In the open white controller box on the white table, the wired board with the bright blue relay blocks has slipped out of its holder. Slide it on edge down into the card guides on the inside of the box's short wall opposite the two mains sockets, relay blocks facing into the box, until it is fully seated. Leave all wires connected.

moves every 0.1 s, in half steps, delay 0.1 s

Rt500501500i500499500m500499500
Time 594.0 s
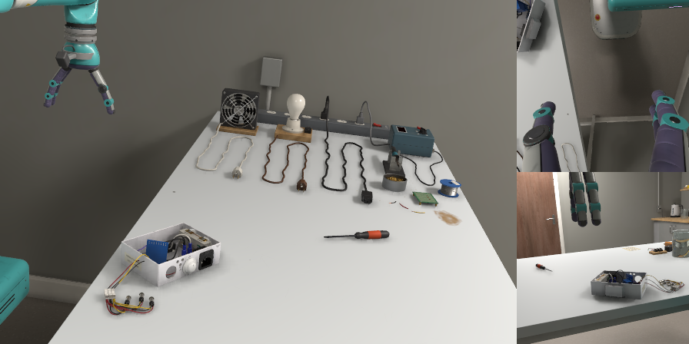C519 R418577559500600500401500511106t500437622i510562623m490562623e385530503

R507504492500494500500t500509500i500491500m500491500
R517510483500486500500t500512500i500488500m500488500
R530516470503476500500t500511499i500489499m500489499
R538522464503470500500t500508499i500490499m500490499
R540524460502466499500t500506500i500489500m500489500
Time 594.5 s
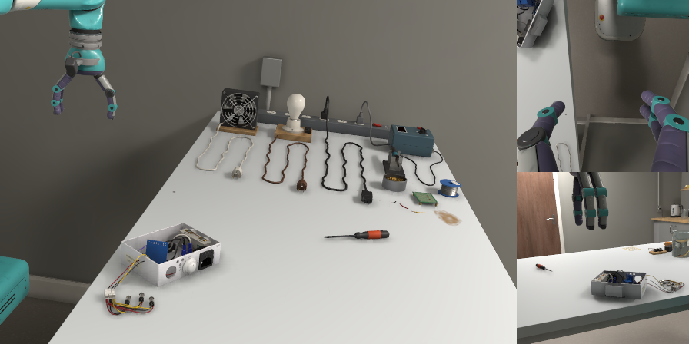C519 R423580554499600502400499496083t500450622i510548623m490548623e384530501

R534522468500472497500t500506500i500488500m500488500
R517512483t500506500i500488500m500488500
Rt500507500i500488500m500488500
Rt500508500i500488500m500488500
Rt500509500i500488500m500488500
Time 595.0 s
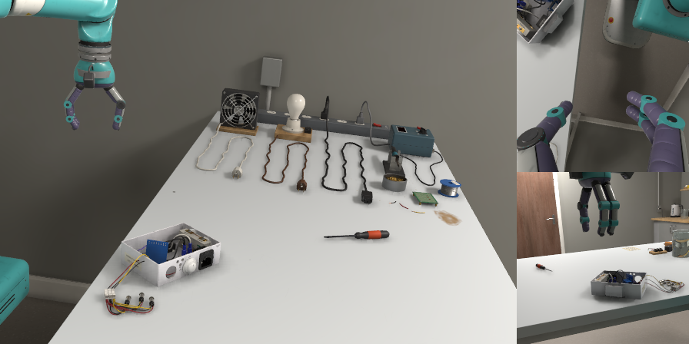C519 R427583550500600502401501484057t500460622i510531623m490531623e384530499

Rt500509500i500495500m500495500
Rt500509500i500495500m500495500
Rt500512500
Rt500504499i500495499m500495499
Rt500513497i500488497m500488497
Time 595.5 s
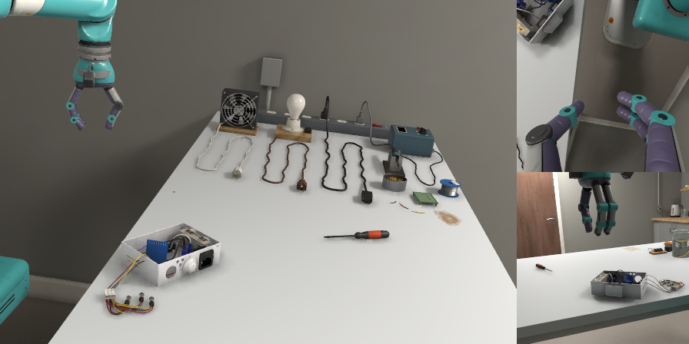C519 R427583550500600502401501484034t500474622i510522623m490522623e384530499

Rt500504500i500499500m500499500
R502502499500498500500t500508498i500496499m500496499
R502504499t500498501i500505501m500505501
R500502500500498500500t500498501i500504501m500504501
hold
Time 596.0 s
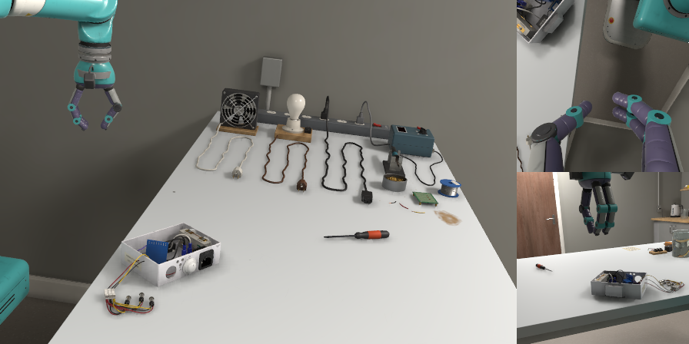C519 R427584550500600502401501483027t500479621i510520623m490520623e384530499

R500500500
hold
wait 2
R502500499500504500500
R504502499500512500500
R509506498500522500500
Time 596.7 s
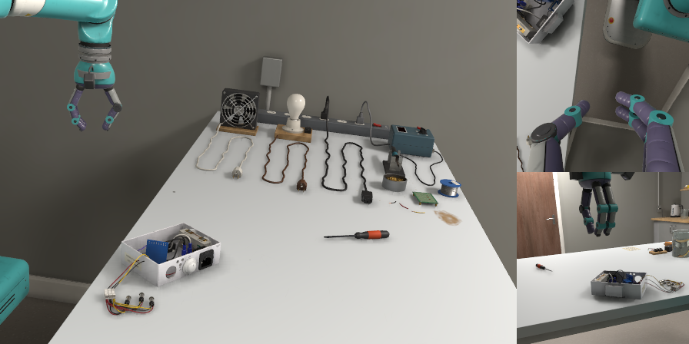C519 R428584550500600502401501486029t500478622i510521623m490521623e384530499

R512508496498532501500
R514508495500540503500
R517510493500548503500
R521512492500558500500
R525514489498566501500
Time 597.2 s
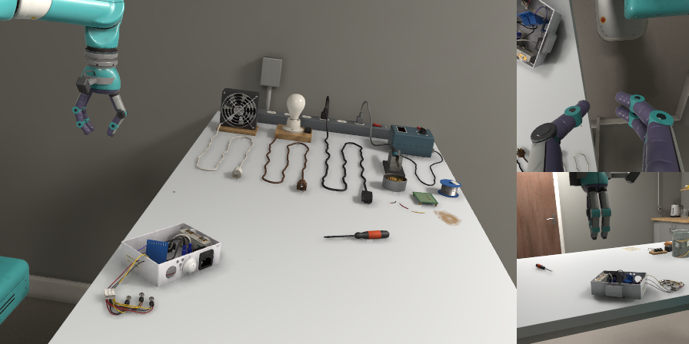C519 R432586548500600501403499524029t500478622i510521623m490521623e386530500

R526516488498572501500
R528518487500580503500
R529520486500588503500
R531520482498594501500
R535522480498598501500
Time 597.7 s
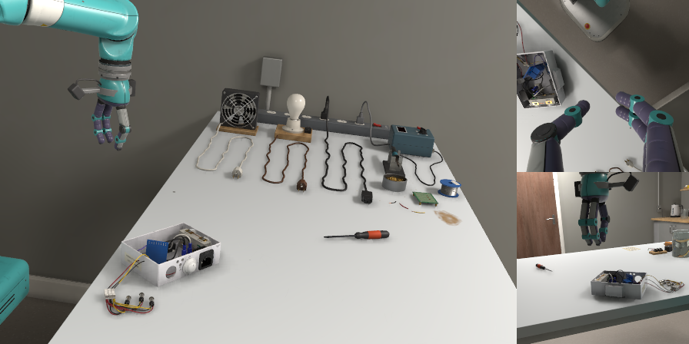C519 R439591544498600501443498582029t500478622i510521623m490521623e389531502

R533522478498604501500
R535524477498608504500
R535524474498612504500
R536526471497614502500
R535526470497616502500
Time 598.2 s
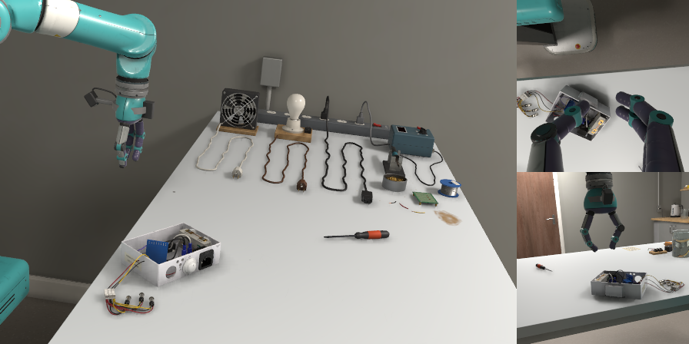C519 R448597538497600502534500594030t500478622i510521623m490521623e394532503

R534526468497618502500
R534526468495616504500
R531526467495616504500
R530526466495614504500
R528526464497612502500
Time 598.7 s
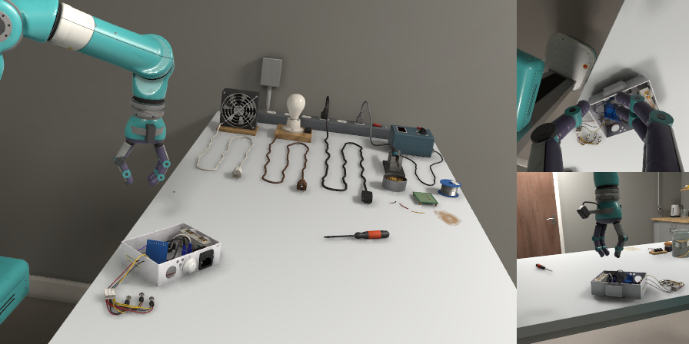C519 R456604529495600502598505519030t500478622i510521623m490521623e400533502

R526526464497608502500
R522524466495604504500
R521522467495600504500
R521522467495594504500
R519522469495588504500
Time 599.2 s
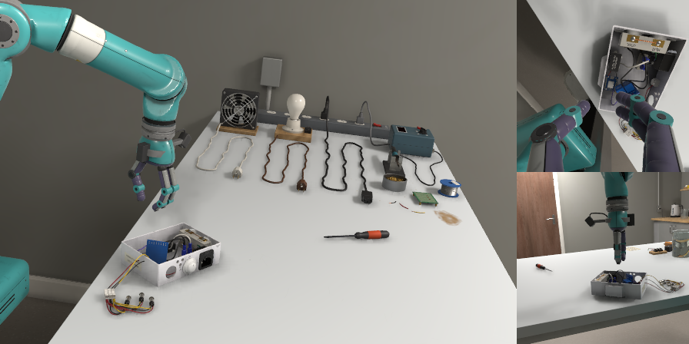C519 R461610520494600504576507435030t500478622i510521623m490521623e404534501

R516518471495582504500
R513516473497574502500
R511516477497566502500
R509514478497558502500
R509512481497550502500
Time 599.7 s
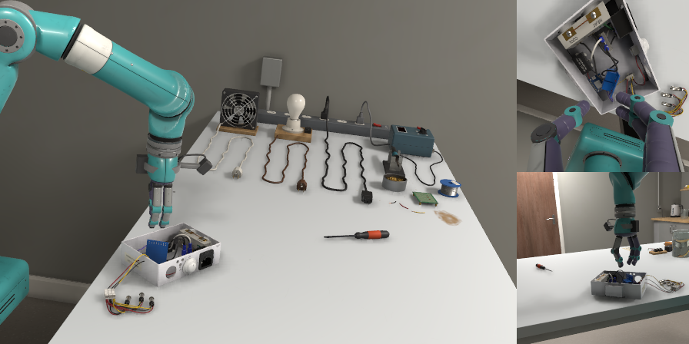C519 R465614514494600505522506403030t500478622i510521623m490521623e407536499

R507508485498540501500
R505506489498530501500
R502506493498520501500
R502504496500510500500
R502500499500504500500
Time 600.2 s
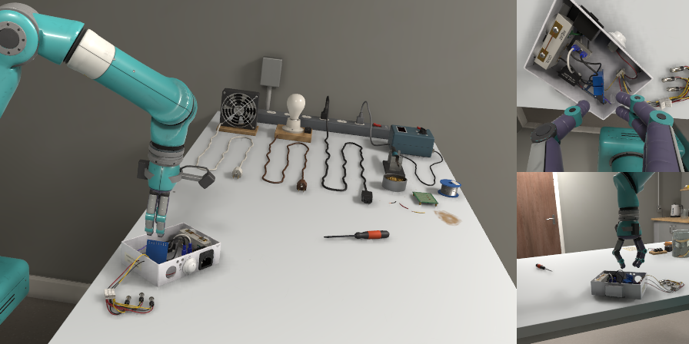C519 R466616511494600505498505400030t500478622i510521623m490521623e409536498

hold
R500500500
hold
R500502500t500505500i500495500m500495500
R501508502
R500518503t500505500i500495500m500495500
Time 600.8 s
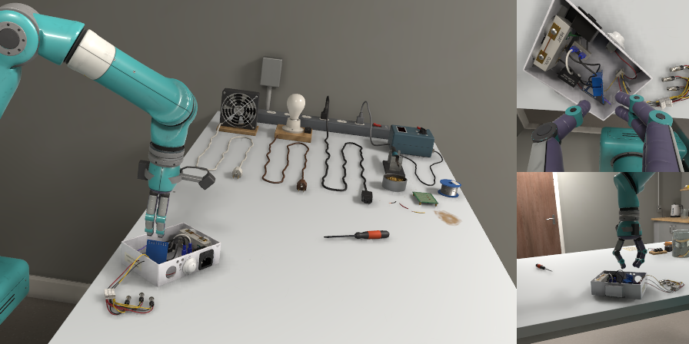C519 R466617511494600505497505400023t500481622i510518623m490518623e409536498

R500524503i500498500m500498500
R501526502t500505499i500496499m500496499
R501526502501500502500t500501500i500499500m500499500
R500524503t500506498i500495499m500495499
R498518501t500500501i500500501m500500501
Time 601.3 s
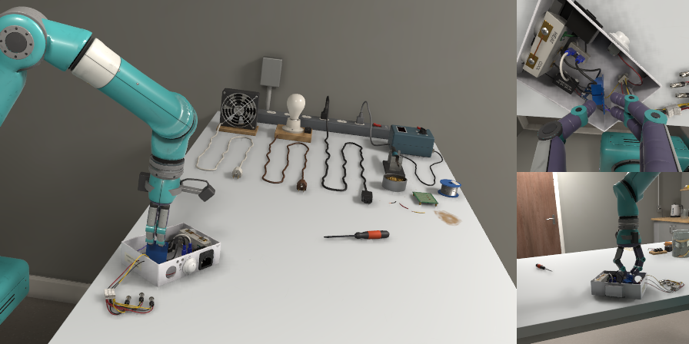C519 R466623512493600506497505400014t500486621i510514623m490514623e412537499

R500512500t500506498i500496499m500496499
Rt500498501i500500501m500500501
hold
Rt500499501i500499500m500499500
Rt500504501i500495500m500495500
Ri500494500m500494500
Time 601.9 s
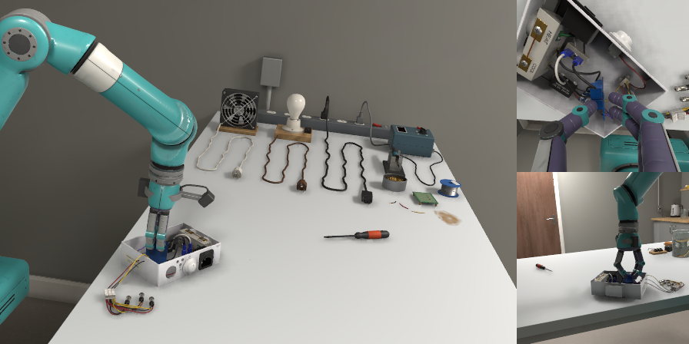C519 R466625512493600506497505400012t500487622i510513623m490513623e412538499

Rt500505500i500495500m500495500
Rt500506500i500494500m500494500
Rt500506500i500494500m500494500
Rt500504499i500497499m500497499
Rt500509495i500493496m500493496
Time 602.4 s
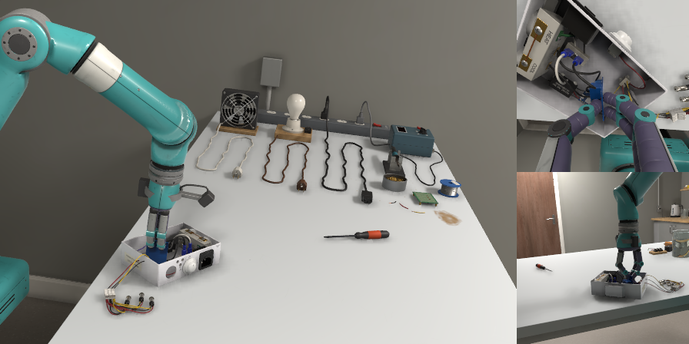C519 R466625512493600506497505400000t500493623i510506624m490506624e412538499

Rt500514491i500489493m500489493
Rt500515491i500489494m500489494
Rt500515492i500488495m500488495
Rt500515492i500488495m500488495
R499496498503504498500t500522486i500482490m500482490
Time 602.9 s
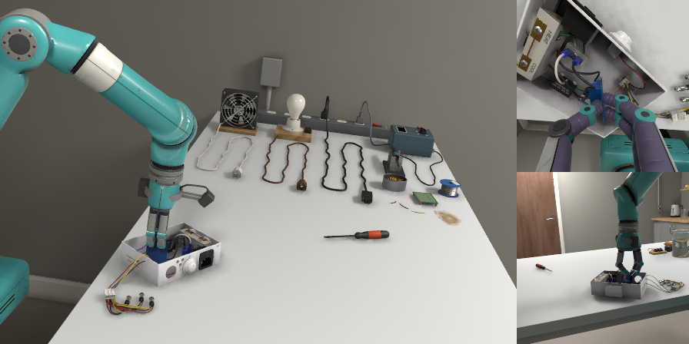C519 R466625512493600506497505400000t500495622i510505623m490505623e412538499

R498490497506510495500t500523485i500480489m500480489
R495486494508514494500
R495486494509516496500
R495488494511516495500t500523484
R492492493512518493500
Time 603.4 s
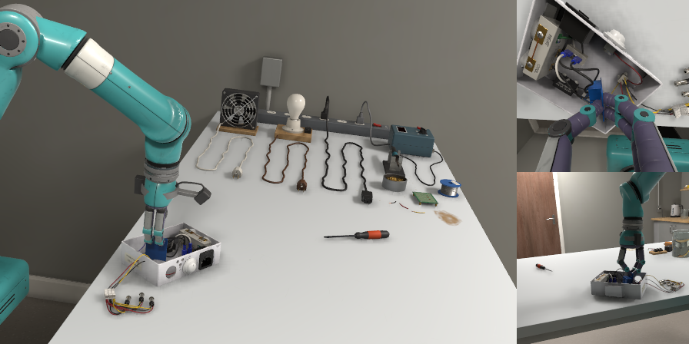C519 R465622511498599512488512401000t500495621i510505623m490505623e408535496

R494494492514522492500
R494494492517526493500
R494494492518530491500
R491494492520530490500
R491494492520530490500
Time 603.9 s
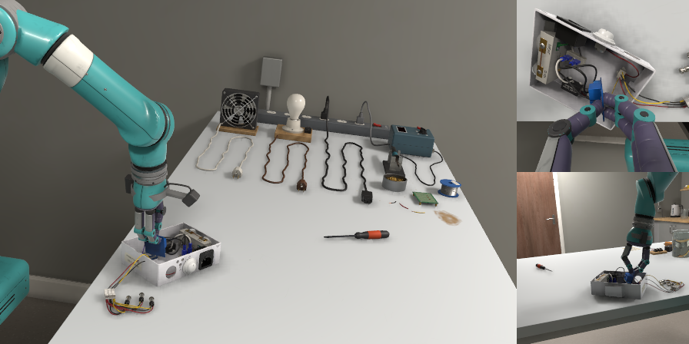C519 R464621509509596525468527409000t500495621i510505623m490505623e401533493

R494494492520530490500
R494494492518528491500
R492494493515522494500
R494496495509514496500
hold
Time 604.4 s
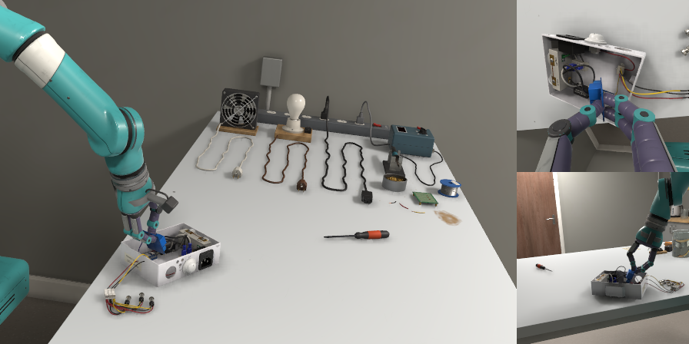C519 R462619507523590536452543424000t500495621i510505623m490505623e394531492

hold
hold
hold
hold
hold
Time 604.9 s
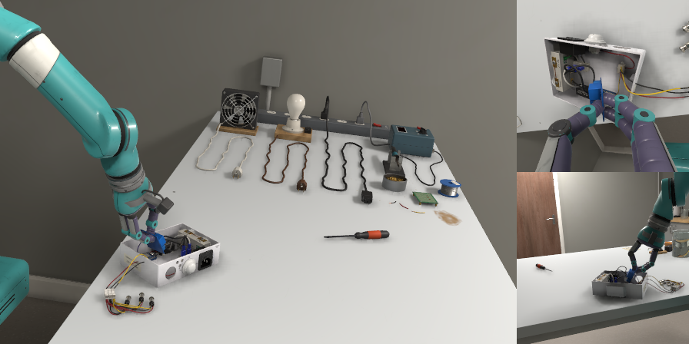C519 R462619507524590536451544425000t500495621i510505623m490505623e394531492

hold
hold
hold
hold
hold
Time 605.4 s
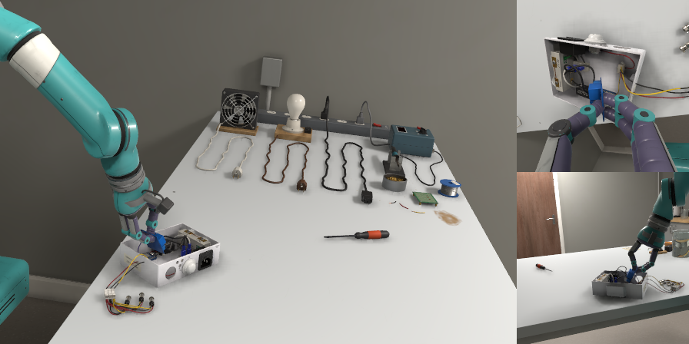C519 R462619507524590536451544425000t500495621i510505623m490505623e394531492

hold
hold
hold
hold
hold
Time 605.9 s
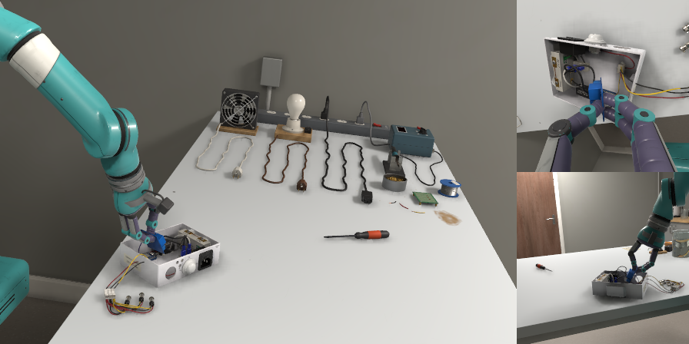C519 R462619507524590536451544425000t500495621i510505623m490505623e394531492

hold
hold
hold
hold
hold
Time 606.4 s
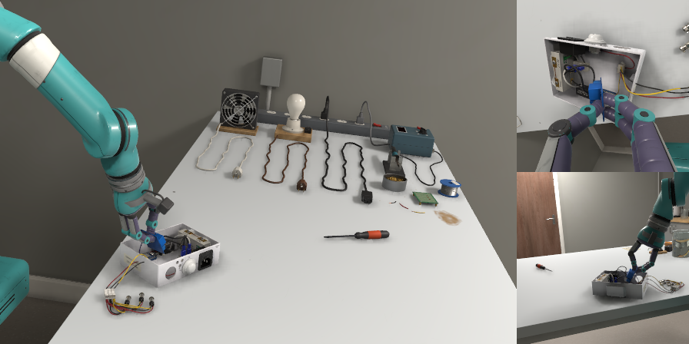C519 R462619507524590536451544425000t500495621i510505623m490505623e394531492

hold
hold
hold
hold
Rt500523486i500480489
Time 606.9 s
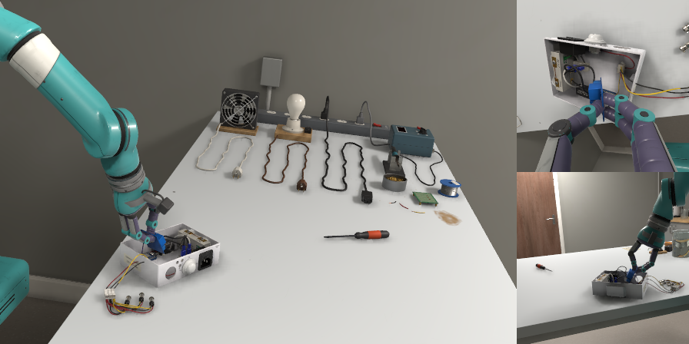C519 R462619507524590536451544425000t500495621i510505623m490505623e394531492

R499500498503502498500
R498500497506506495500
R496502495510512493500
R495502494511516492500
R495502494512516489500
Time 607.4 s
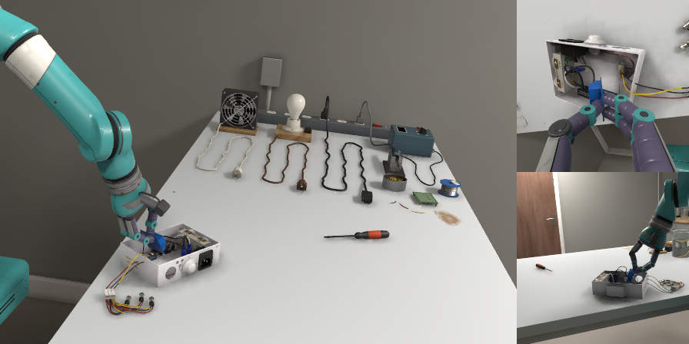C519 R462619507530587539448549430000t500495622i510504623m490505623e392531491

R495502494513516488500
R494502495515516489500
R495502494511514492500
R496502495508510494500
hold
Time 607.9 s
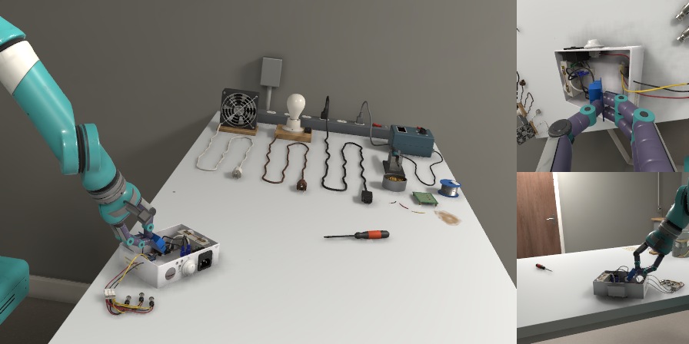C519 R461620505543580543445561443000t500495622i510505623m490505623e389530491

hold
hold
R499498498500502500500
R498498497500504500500
R496498495499508498500
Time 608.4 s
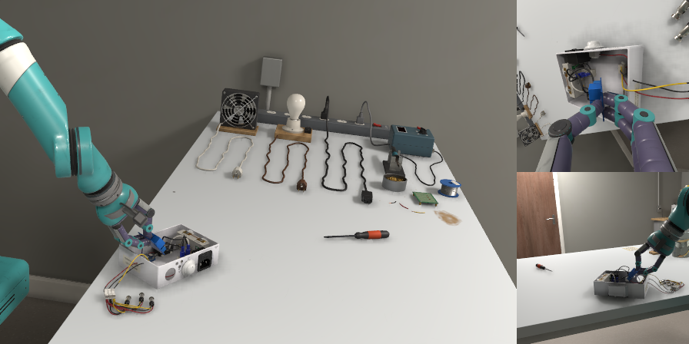C519 R461620505544579543444562445000t500495622i510505623m490505623e389530491

R499498496499508498500
R499498496500510500500
R499498496500508500500
R498498497500508500500
R498498497500508500500
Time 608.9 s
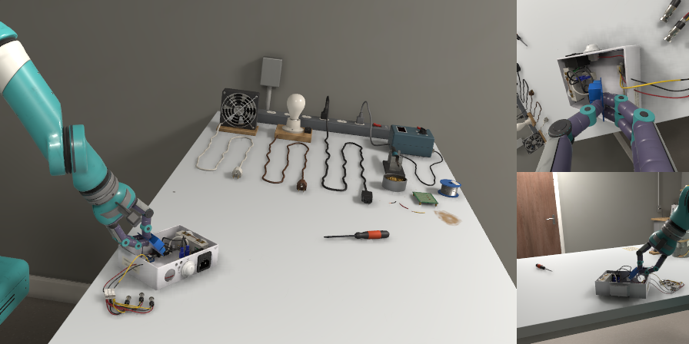C519 R460619504548579539440562449000t500495622i510505623m490505623e386530492

R498498497500508500500
R498500497500508500500
R499500498
hold
hold
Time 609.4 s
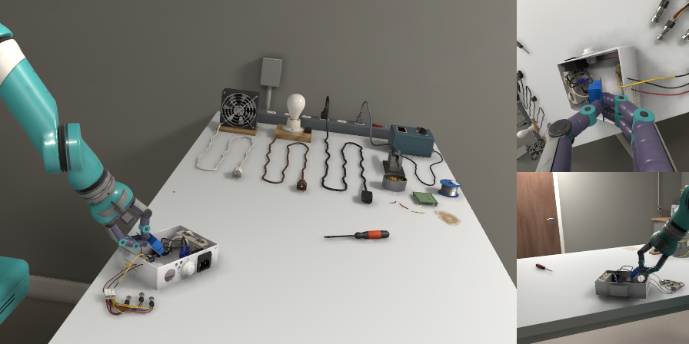C519 R460619503550579537438562452000t500495622i510505623m490505623e385530492

hold
hold
hold
R499500498498498501500
hold
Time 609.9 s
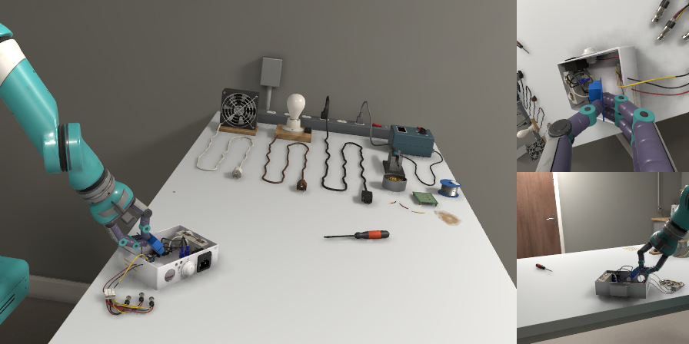C519 R460619503549579537438561451000t500495622i510505623m490505623e385530492

R499498496498498501500
R499498496498498501500
R499500496497498502500
R499500498498498504500
R499500498498496504500
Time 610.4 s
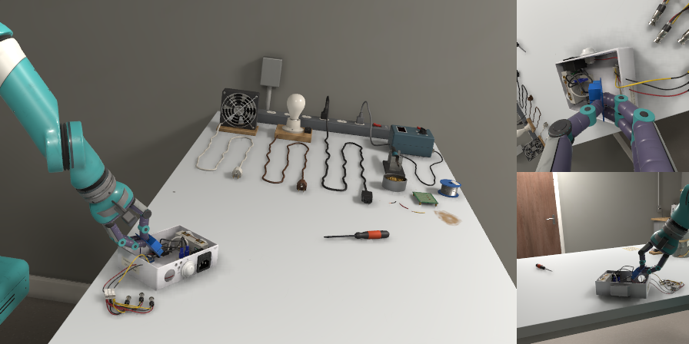C519 R460619502547581536438559449000t500495622i510505623m490505623e385530492

R498500497
R499500496497498502500
R499498496497498502500
R500498497498496504500
R498500497
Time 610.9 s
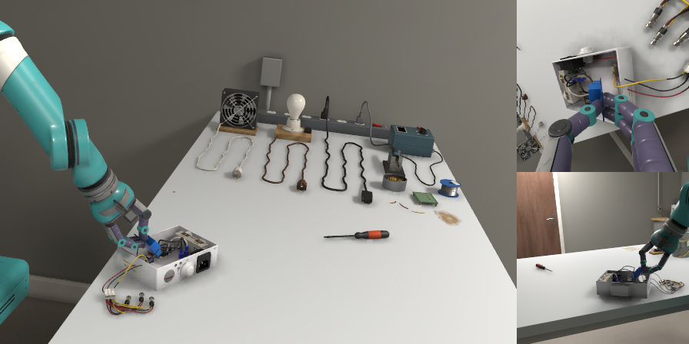C519 R459619502544582536438557446000t500495622i510505623m490505623e385530492

R498500497498498504500
R498500497
R499500498498498501500
R499500496498498501500
R500498497498498501500
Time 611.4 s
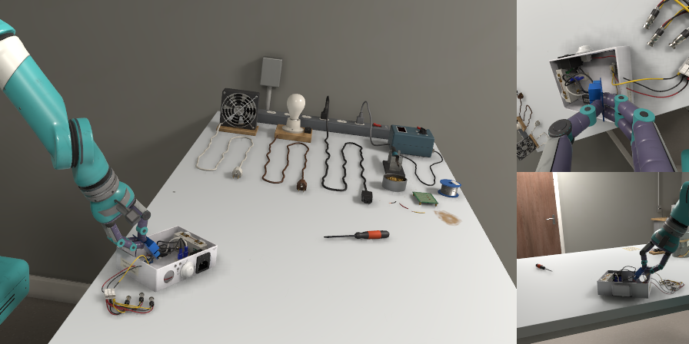C519 R459619501542584536437555444000t500495622i510505623m490505623e386530492

hold
hold
hold
R500500500493494500500
R501498502484488499500
R504498502477484499500
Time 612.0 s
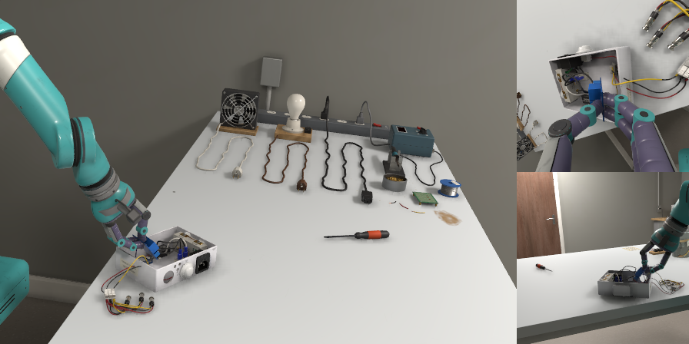C519 R459619501540585534439552441000t500495622i510505623m490505623e386530492

R504498502474480499500
R503498500473478500500
R503496500472478499500
R504496502472480499500
R504498502472480499500
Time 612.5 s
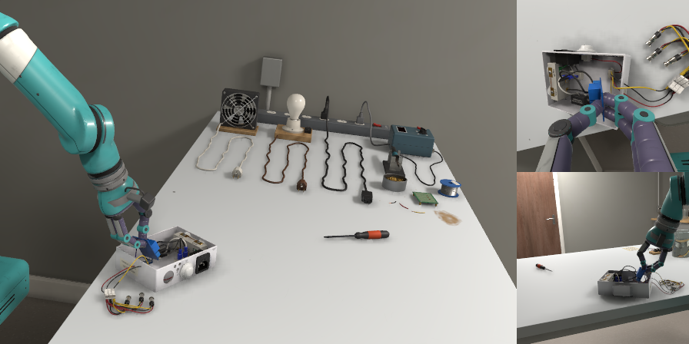C519 R460619501536591520452536420000t500495622i510505623m490505623e385530493

R504498502472480499500
R504498502472478499500
R502498503472478499500
R501498502473480500500
R503498500476482501500
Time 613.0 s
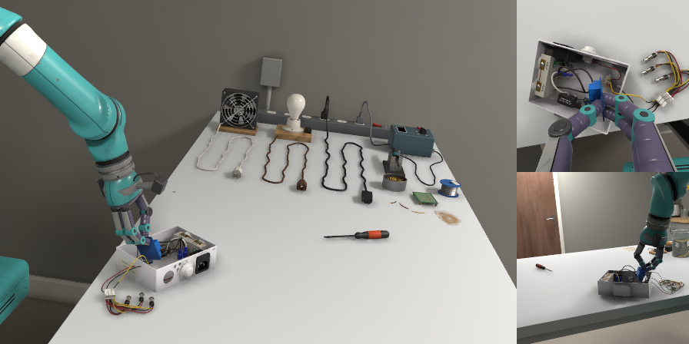C519 R461618501534594503468515406000t500495622i510505623m490505623e386530494

R503498500480484500500
R503498500487490499500
hold
hold
hold
